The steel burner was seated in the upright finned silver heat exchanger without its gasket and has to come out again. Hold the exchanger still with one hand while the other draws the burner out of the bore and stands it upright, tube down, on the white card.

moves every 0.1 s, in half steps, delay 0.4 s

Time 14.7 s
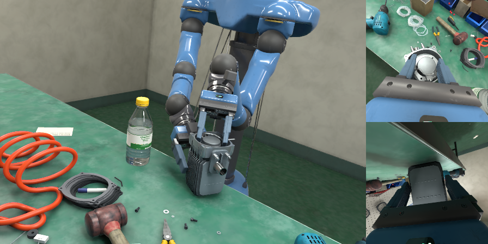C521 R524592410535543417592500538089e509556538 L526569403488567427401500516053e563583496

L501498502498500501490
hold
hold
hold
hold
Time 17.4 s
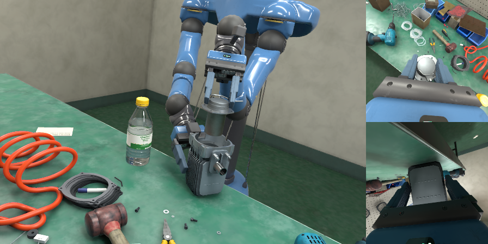C521 R524592410535543417592500538089e509556538 L526543403488567426401500516047e557569485

L430498495500508500500
L412498493500510500500
R498500501 L399496492500512500500
R495500508 L394496491500512500500
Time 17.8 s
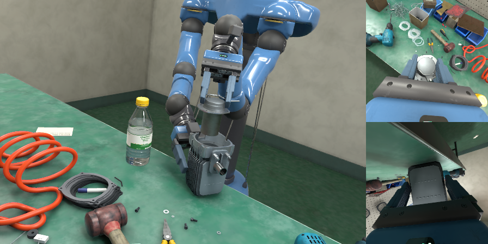C521 R525592410534543417592500538089e509556538 L522543402487567427402500518047e556569485

R492498517 L393498493498512501500
R487500535 L392498499498514501500
R481498551 L392498506498516501500
R476498561 L391500516501516502500
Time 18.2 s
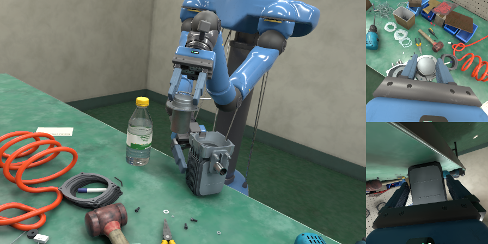C521 R524592410535543417592500538094e509556538 L502543400482567428403500525047e548563486

R474498562497500499500 L393504527501516502500
R474496562490500495500 L398504538498516501500
R476494561480500492500 L402506547498516501500
R479494552477500491500 L409508557500516500500
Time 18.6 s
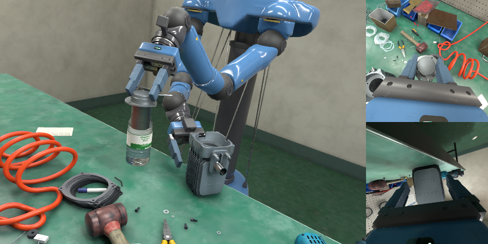C521 R521592419534544417592500538094e508568546 L478544400474567430406500535047e539553487

R485494539480500492500 L413508569500518500500
R489494524487500494500 L421510573500518500500
R495498515491498497500 L426512577500516500500
L427512579501516502500
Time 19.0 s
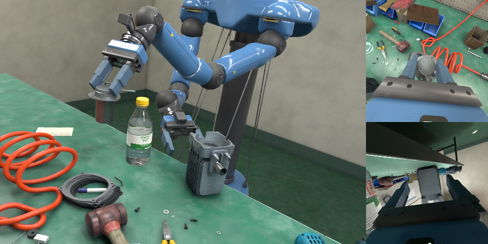C521 R515591432536534413593500538094e506584560 L456546408466567434411500546047e530546492

R499500503 L428514580501516502500
L428514580498518501500
L429516582500518500500
L430520579500518500500
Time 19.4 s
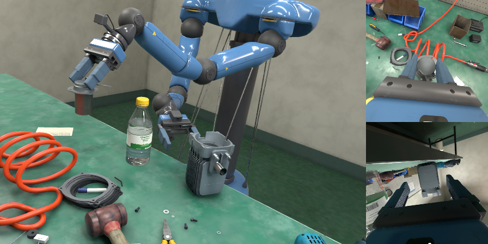C521 R513590437537524410592500539094e505590567 L438549425458567439418500557047e524544499

L430524579500518500500
L433532577500518500500
L436540573500518500500
L448562560500520500500
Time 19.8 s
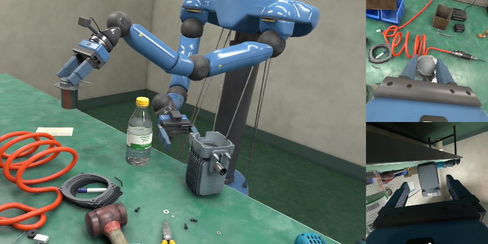C521 R513590437537524410592500539094e505590568 L422552442450567445426500567047e518543508

L465578542501520502500
L483582521501516502500
L496576505500512500500
L502558499
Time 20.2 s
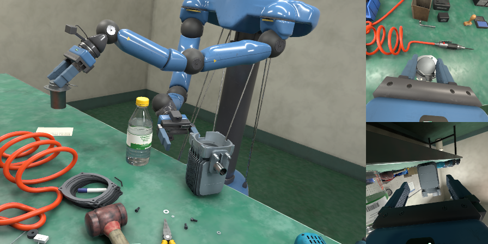C521 R513590437537524410592500539094e505590567 L407561459443567452436500577047e514539515

L502536499500504500500
L501522502
L501516502
hold
